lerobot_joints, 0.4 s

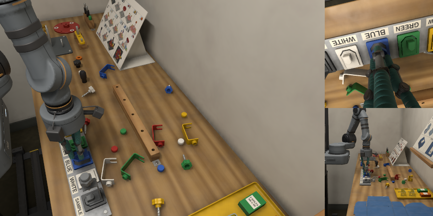R joints -53 99 20 146 -4 16 99, 307 -34 58, 0 0 -100, -50 86 0, 17. Torso joints 787. Base. Camera 318 -529 672, 36 63 -69, 89 -46 4
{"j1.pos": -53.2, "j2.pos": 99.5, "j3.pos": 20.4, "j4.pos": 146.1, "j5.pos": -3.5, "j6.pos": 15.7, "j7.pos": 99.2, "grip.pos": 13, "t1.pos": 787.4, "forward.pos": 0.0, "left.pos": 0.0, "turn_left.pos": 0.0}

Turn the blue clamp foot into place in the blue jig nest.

{"j1.pos": -53.8, "j2.pos": 100.1, "j3.pos": 22.1, "j4.pos": 146.2, "j5.pos": -2.9, "j6.pos": 13.6, "j7.pos": 100.0, "grip.pos": 0, "t1.pos": 787.4, "forward.pos": 0.0, "left.pos": 0.0, "turn_left.pos": 0.0}
